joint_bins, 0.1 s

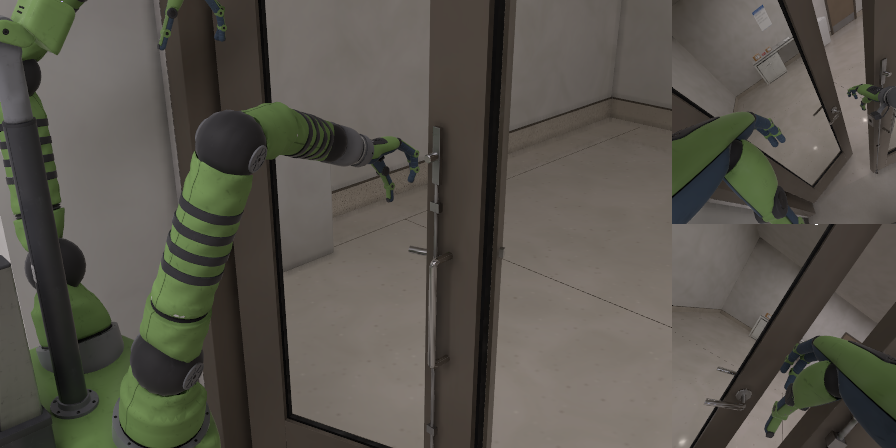R joints -20 10 1 111 -100 28 92, 681 -152 1266, 48 0 -88, 88 0 48, 59, tips 15 8 146, 23 95 144, 6 70 143. L joints -27 0 21 64 -40 99 29, 405 177 1574, 0 0 -100, -100 0 0, 118, tips 15 27 141, 23 -110 144, 6 -110 144. Torso joints 515. Camera -440 -1309 1891, 58 71 -40, 76 -64 -3

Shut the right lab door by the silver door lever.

127 139 125 121 123 127 135 112 128 128 128 128 125 128 128 128 128 128 128 128 128 128 128 128 255 128 128 128 128 128 128 128 128 128 128
